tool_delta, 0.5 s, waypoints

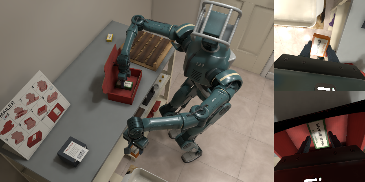R -89 1320 1098, 0 100 -1, 26 1 97, 59. L -7 1132 531, 2 100 -2, -80 2 61, 49. Base. Camera 1365, 0 79 61, 100 0 0

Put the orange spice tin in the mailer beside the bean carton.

R492524411500500502500 L500500500500500500492 B500500500
